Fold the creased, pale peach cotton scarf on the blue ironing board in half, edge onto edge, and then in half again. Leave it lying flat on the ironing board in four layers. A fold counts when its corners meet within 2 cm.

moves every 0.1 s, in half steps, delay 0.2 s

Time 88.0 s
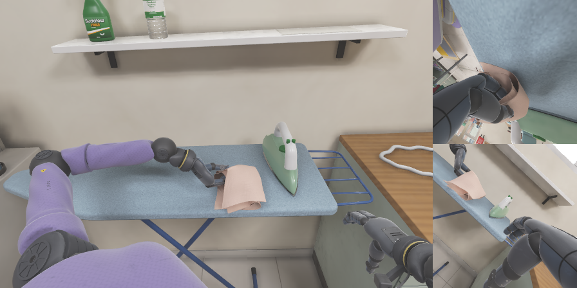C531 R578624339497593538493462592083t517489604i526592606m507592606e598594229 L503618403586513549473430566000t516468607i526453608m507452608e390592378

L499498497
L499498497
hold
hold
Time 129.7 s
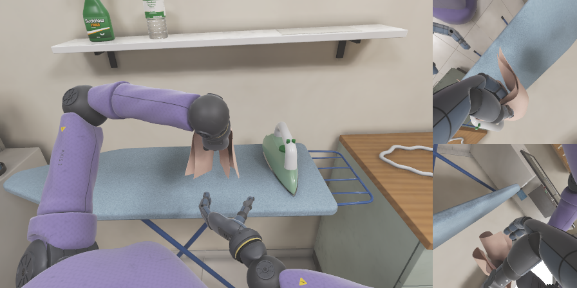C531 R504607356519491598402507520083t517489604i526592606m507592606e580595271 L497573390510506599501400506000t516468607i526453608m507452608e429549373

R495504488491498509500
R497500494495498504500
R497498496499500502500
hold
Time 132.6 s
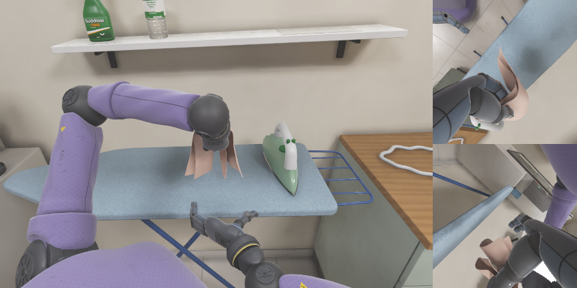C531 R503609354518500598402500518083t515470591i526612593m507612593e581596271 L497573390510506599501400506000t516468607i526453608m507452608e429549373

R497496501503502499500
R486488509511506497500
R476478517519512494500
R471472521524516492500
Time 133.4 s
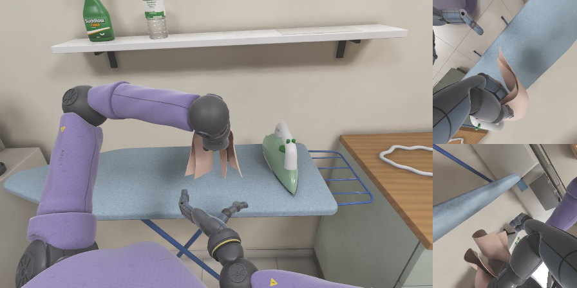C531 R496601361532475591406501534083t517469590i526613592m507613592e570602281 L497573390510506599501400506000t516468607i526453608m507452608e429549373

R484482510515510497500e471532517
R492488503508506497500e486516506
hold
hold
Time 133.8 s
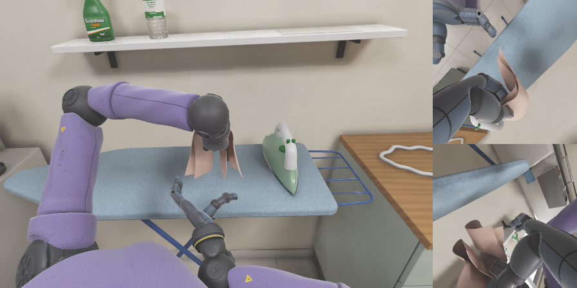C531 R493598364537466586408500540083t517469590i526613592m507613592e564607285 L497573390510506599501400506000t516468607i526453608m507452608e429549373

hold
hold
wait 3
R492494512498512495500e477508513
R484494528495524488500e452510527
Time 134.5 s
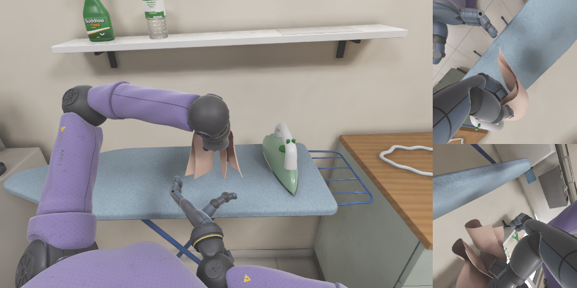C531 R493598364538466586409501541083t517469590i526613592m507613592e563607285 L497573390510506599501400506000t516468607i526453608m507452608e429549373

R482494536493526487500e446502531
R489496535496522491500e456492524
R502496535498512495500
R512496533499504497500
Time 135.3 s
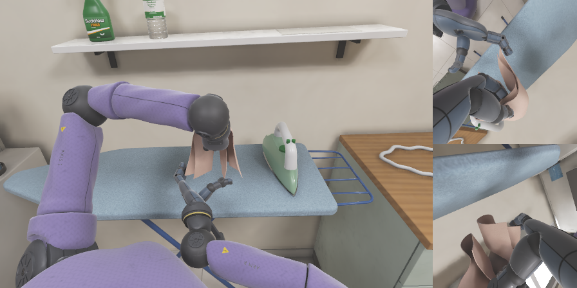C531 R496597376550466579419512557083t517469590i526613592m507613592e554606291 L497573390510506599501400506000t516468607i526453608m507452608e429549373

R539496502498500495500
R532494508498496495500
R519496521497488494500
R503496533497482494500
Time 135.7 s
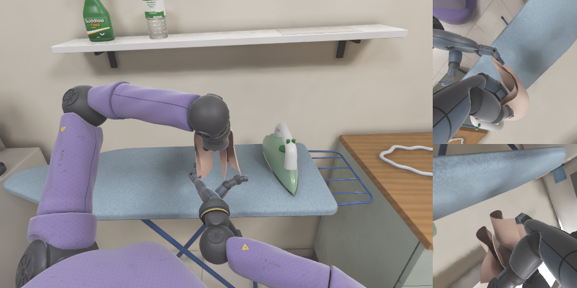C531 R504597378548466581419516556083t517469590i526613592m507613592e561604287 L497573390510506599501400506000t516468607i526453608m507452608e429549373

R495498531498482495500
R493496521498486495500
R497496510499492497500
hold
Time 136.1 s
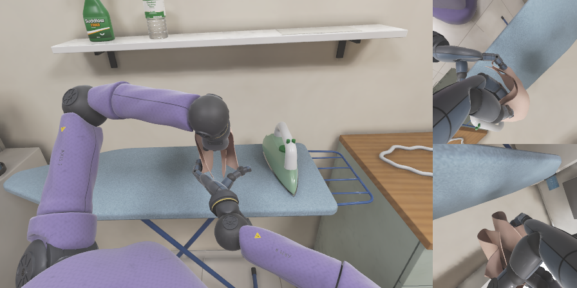C531 R504597385536466587413522545083t517469590i526613592m507613592e561602287 L497573390510506599501400506000t516468607i526453608m507452608e429549373

hold
hold
hold
hold
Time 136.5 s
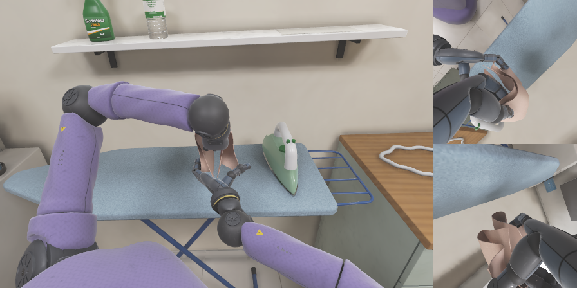C531 R504597385536466587413521544083t517469590i526613592m507613592e561602287 L497573390510506599501400506000t516468607i526453608m507452608e429549373

hold
hold
hold
hold
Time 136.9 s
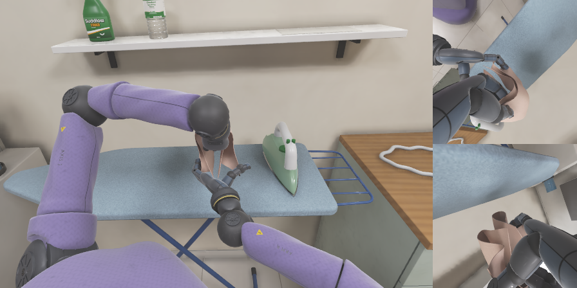C531 R504597385536466587413521544083t517469590i526613592m507613592e561602287 L497573390510506599501400506000t516468607i526453608m507452608e429549373

hold
hold
hold
hold
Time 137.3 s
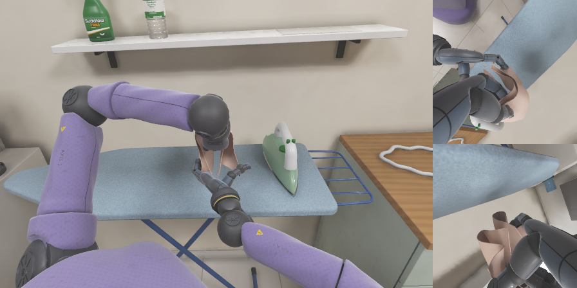C531 R504597385536466587413521544083t517469590i526613592m507613592e561602287 L497573390510506599501400506000t516468607i526453608m507452608e429549373

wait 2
R496496487513492500500e509528491 L499470497
R489498478527484500500e509562487 L499444497
R488498476533482501500e502586483 L500434496
R487498477533482501500e491590482 L500436496e497466471
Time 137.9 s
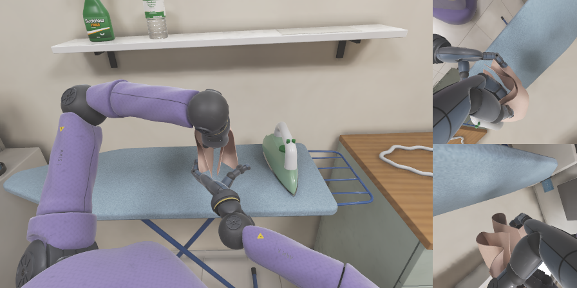C531 R502597383531458585410517541083t517469590i526613592m507613592e563608286 L497568390510506599501400506000t516468607i526453608m507452608e429547371

R492496489531486500500e484574487 L498440495e496466469
R494494499530488498500e478552495 L498444495
R495492506529490497500 L499460497
R495494506526490498500e476526503 L499478497
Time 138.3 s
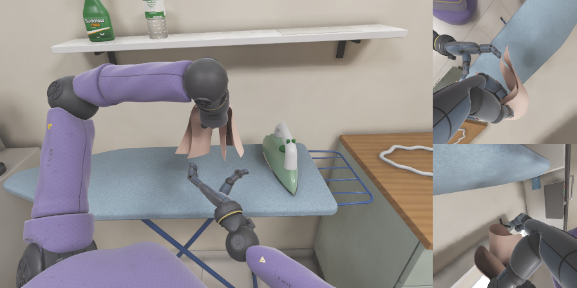C531 R500596381522439576406509534083t517469590i526613592m507613592e560623283 L497556390510506599501400506000t516468607i526453608m507452608e428541366

R493494505526490498500e481502510
R492492507529490497500
R490490506530486498500
R491490504529486497500
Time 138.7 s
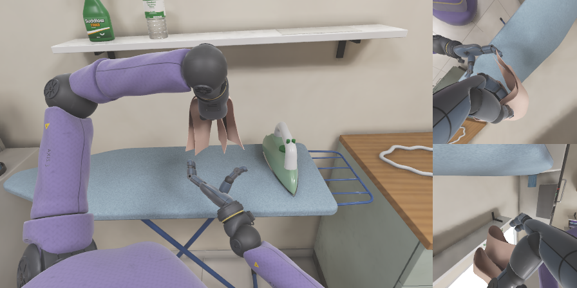C531 R498595383514423563404504527083t517469590i526613592m507613592e555624285 L497553390510506599501400506000t516468607i526453608m507452608e428540365

R494492503523490499500
R496494500513494500500
hold
hold
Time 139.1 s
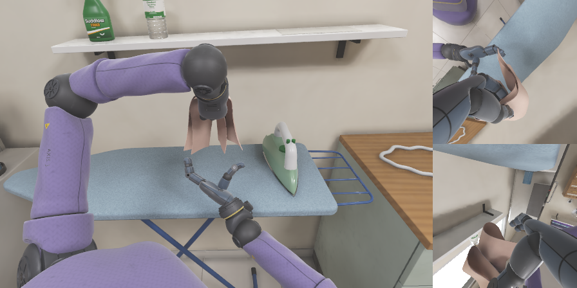C531 R497594384509416553402502521083t517469590i526613592m507613592e551618290 L497553390510506599501400506000t516468607i526453608m507452608e428540365

hold
hold
hold
hold
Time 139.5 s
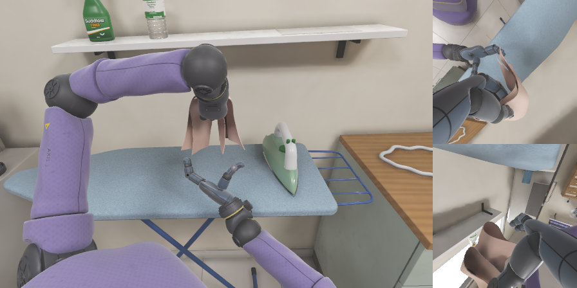C531 R497594384509415553402502521083t517469590i526613592m507613592e551618290 L497553390510506599501400506000t516468607i526453608m507452608e428540365

hold
hold
hold
hold
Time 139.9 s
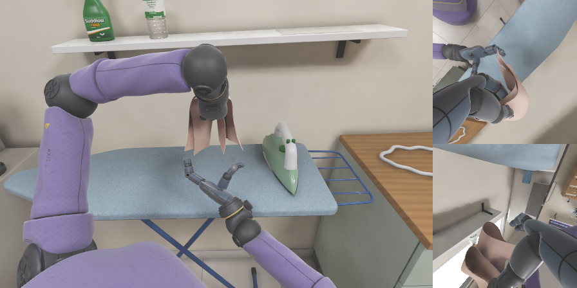C531 R497594384510415553402502521083t517469590i526613592m507613592e551618290 L497553390510506599501400506000t516468607i526453608m507452608e428540365

hold
hold
hold
hold
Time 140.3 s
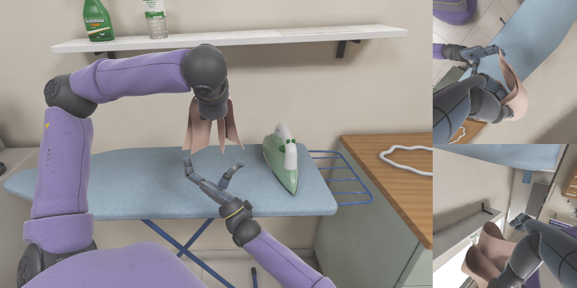C531 R497594384510415553402502521083t517469590i526613592m507613592e551618290 L497553390510506599501400506000t516468607i526453608m507452608e428540365

hold
hold
hold
hold
hold
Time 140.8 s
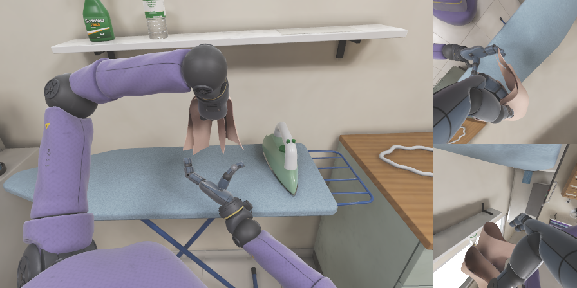C531 R497594384510415553402502521083t517469590i526613592m507613592e551618290 L497553390510506599501400506000t516468607i526453608m507452608e428540365

hold
hold
R499476506
R498454512
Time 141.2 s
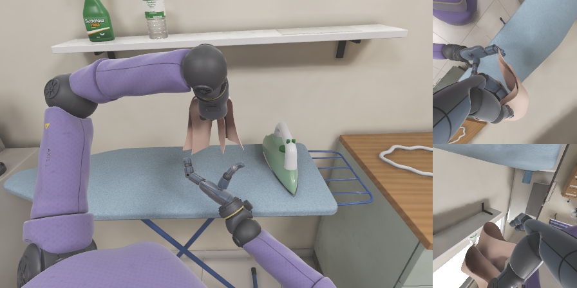C531 R497594384510415553402502521083t517469590i526613592m507613592e551618290 L497553390510506599501400506000t516468607i526453608m507452608e428540365

R496442512
R497442505
R498442499
R500444496
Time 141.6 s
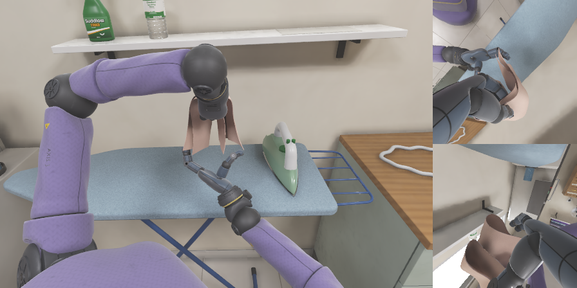C531 R497583387510415552402502521083t517469590i526613592m507613592e549613292 L497553390510506599501400506000t516468607i526453608m507452608e428540365

R500452496
R500466496
R498480495
hold
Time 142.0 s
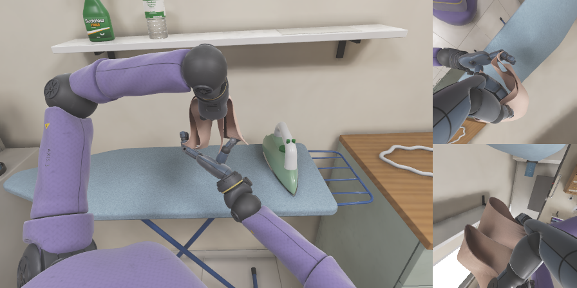C531 R497574387510415553402502521083t517469590i526613592m507613592e550608292 L497553390510506599501400506000t516468607i526453608m507452608e428540365

hold
hold
hold
hold
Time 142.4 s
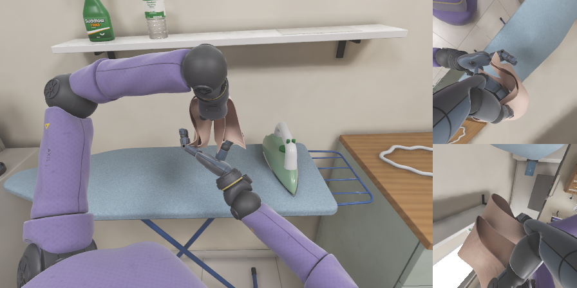C531 R497574387510415552402502521083t517469590i526613592m507613592e551608292 L497553390510506599501400506000t516468607i526453608m507452608e428540365

hold
hold
hold
hold
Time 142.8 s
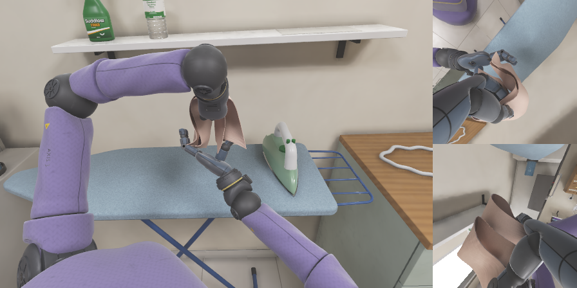C531 R497574387510415552402502521083t517469590i526613592m507613592e551608292 L497553390510506599501400506000t516468607i526453608m507452608e428540365

hold
hold
hold
hold
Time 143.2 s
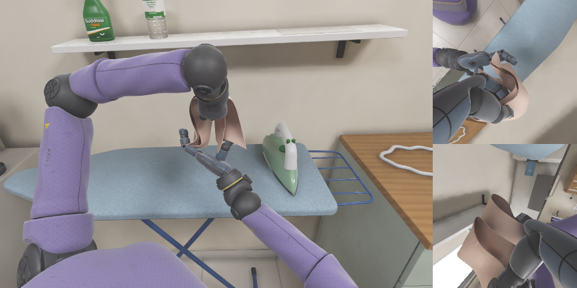C531 R497574387510415552402502521083t517469590i526613592m507613592e551608292 L497553390510506599501400506000t516468607i526453608m507452608e428540365

hold
R500498496t500501501i500496503m500496503
Rt500508507i500488509m500488509
R501500494t500511509i500488509m500488509
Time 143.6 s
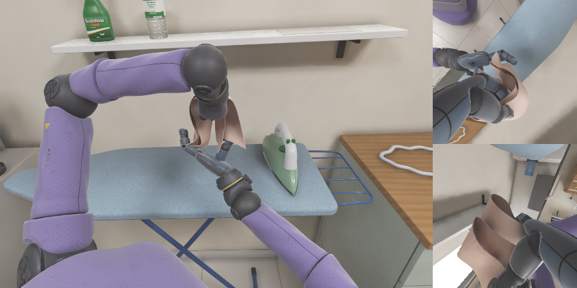C531 R497574387510415552402502521083t517470591i526611593m507611593e551608292 L497553390510506599501400506000t516468607i526453608m507452608e428540365

Ri500489508m500489508
R498500495t500506504i500489507m500489507
R498500495t500504502i500489506m500489506
R499500493t500504503i500488504m500488504
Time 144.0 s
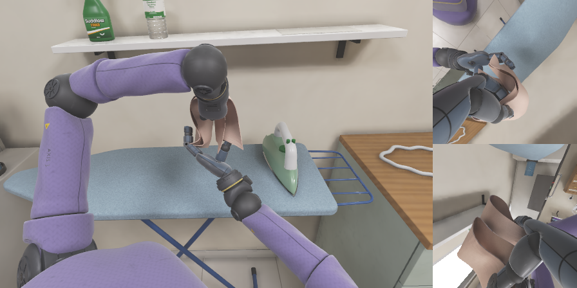C531 R497575386510415552402502521083t517480600i526597604m507597604e551608292 L497553390510506599501400506000t516468607i526453608m507452608e428540365

Rt500506503i500488501m500488501
R501498494t500506503i500487500m500487500
R498500495t500514504i500488500m500488500
R498500495i500487500m500487500
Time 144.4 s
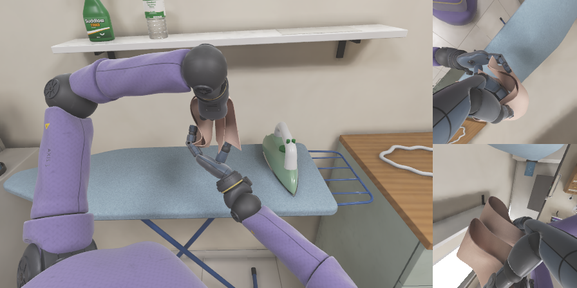C531 R497575386510415553402502521079t517487603i526581606m507581606e551609292 L497553390510506599501400506000t516468607i526453608m507452608e428540365

R499500493t500510502i500488500m500488500
R499500493t500512500i500488500m500488500
Rt500511500i500488500m500488500
R498500495t500511500i500489500m500489500
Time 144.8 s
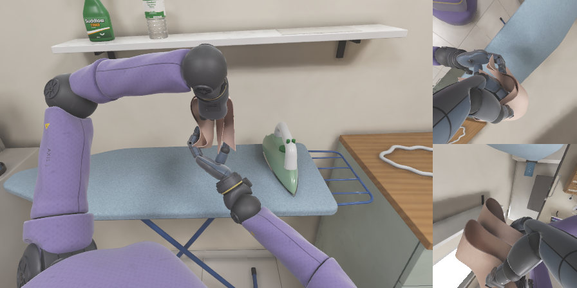C531 R496576385510415552402502521053t517499606i526569606m507569606e552609291 L497553390510506599501400506000t516468607i526453608m507452608e428540365

R499500493t500511500i500495500m500495500
Rt500511500i500496500m500496500
R501500494t500511500
Ri500499500m500499500
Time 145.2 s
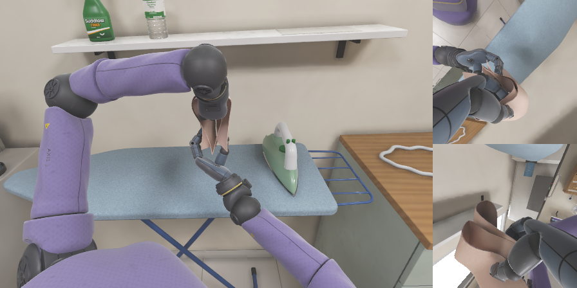C531 R496576385510415552402502521028t517515606i526559606m507559606e552610291 L497553390510506599501400506000t516468607i526453608m507452608e428540365

R500500496t500502499i500496499m500497499
R499500493t500502499i500495499m500496499
Ri500495499
Rm500498500
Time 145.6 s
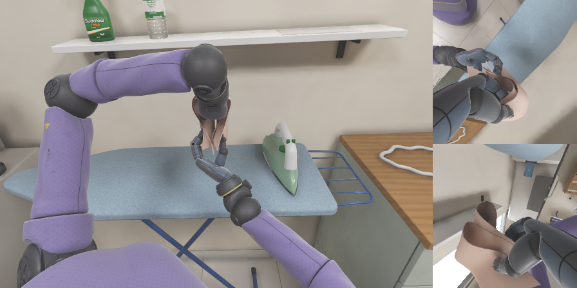C531 R496577385510415552402502521021t517519605i526556606m507556606e552611291 L497553390510506599501400506000t516468607i526453608m507452608e428540365

R498498495i500497500m500499500
R499500493t500501500
Rm500499500
R501500494t500502500i500498500
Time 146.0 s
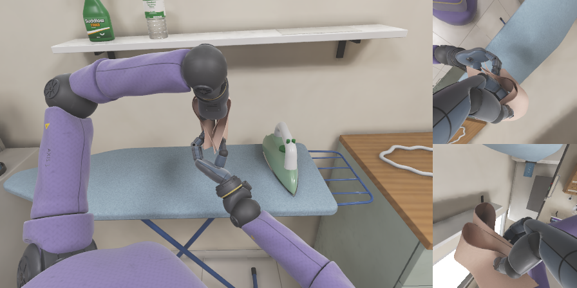C531 R496577384510415552402502521017t517520605i526553606m507553606e552611291 L497553390510506599501400506000t516468607i526453608m507452608e428540365

R498500495i500498500m500499500
Rt500501500
hold
hold
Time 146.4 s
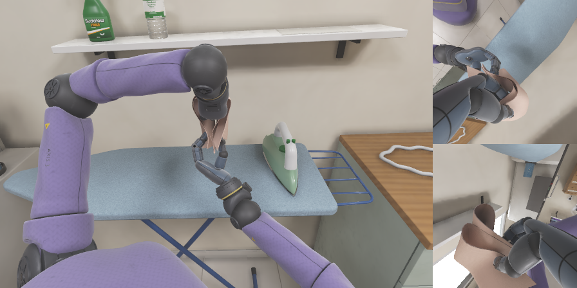C531 R496578384510415552402502521013t517522605i526551606m507551606e553611290 L497553390510506599501400506000t516468607i526453608m507452608e428540365

Rm500500501
hold
R500502500
R501510507i500499500m500499500
R500516513
R501516516
R501516516
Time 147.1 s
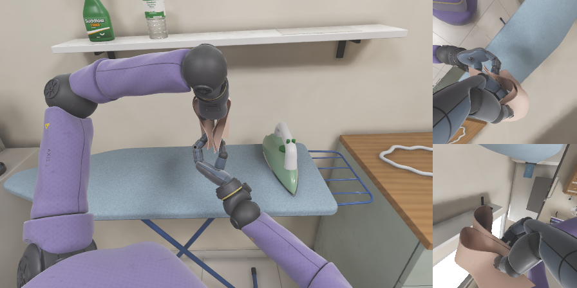C531 R496580386510415552402502521013t517522605i526550606m507550606e551611291 L497553390510506599501400506000t516468607i526453608m507452608e428540365

R501516516
R499512511
hold
hold
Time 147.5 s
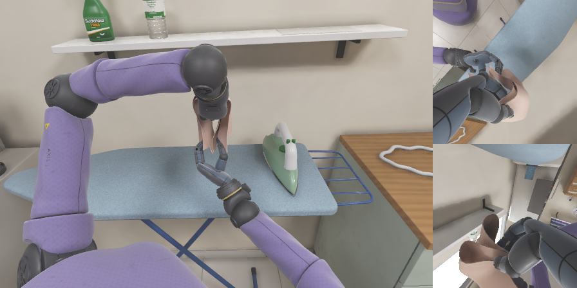C531 R496584390510415552402502521012t517522605i526550606m507550606e546611293 L497553390510506599501400506000t516468607i526453608m507452608e428540365

hold
hold
hold
hold
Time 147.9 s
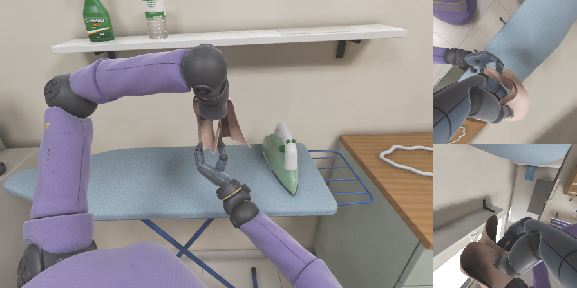C531 R496584390510415553402502521012t517522605i526550606m507550606e546612293 L497553390510506599501400506000t516468607i526453608m507452608e428540365

R500496496
hold
hold
hold
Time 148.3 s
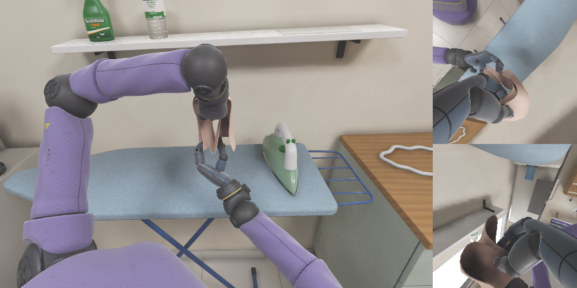C531 R496584390510415553402502521012t517522605i526550606m507550606e546612293 L497553390510506599501400506000t516468607i526453608m507452608e428540365

hold
hold
hold
hold
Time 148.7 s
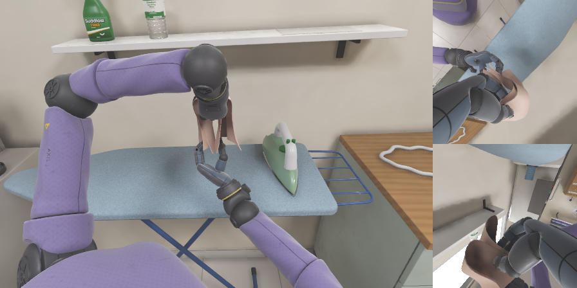C531 R496584390510415553402502521012t517522605i526550606m507550606e546612293 L497553390510506599501400506000t516468607i526453608m507452608e428540365

hold
hold
hold
hold
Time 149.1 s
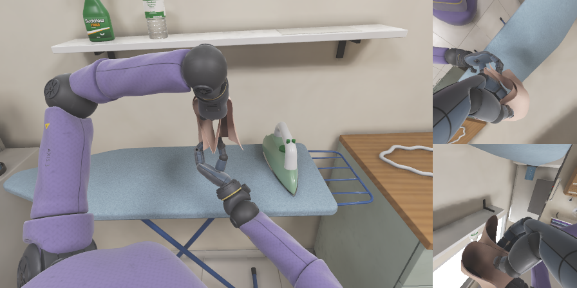C531 R496584390510415553402502521012t517522605i526550606m507550606e546612293 L497553390510506599501400506000t516468607i526453608m507452608e428540365

hold
hold
hold
hold
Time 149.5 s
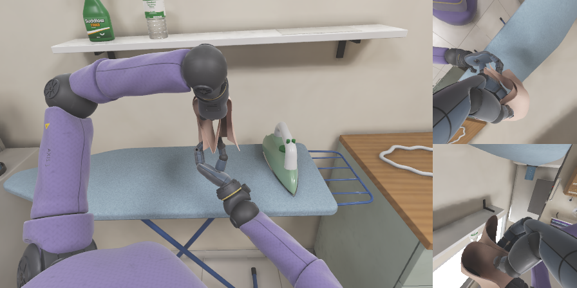C531 R496584390510415553402502521012t517522605i526550606m507550606e546612293 L497553390510506599501400506000t516468607i526453608m507452608e428540365

hold
hold
hold
hold
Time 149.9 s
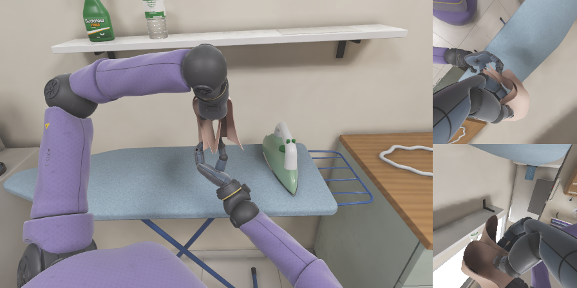C531 R496584390510415553402502521012t517522605i526550606m507550606e546612293 L497553390510506599501400506000t516468607i526453608m507452608e428540365

R500492487
R499488479
R499486475
R499488477
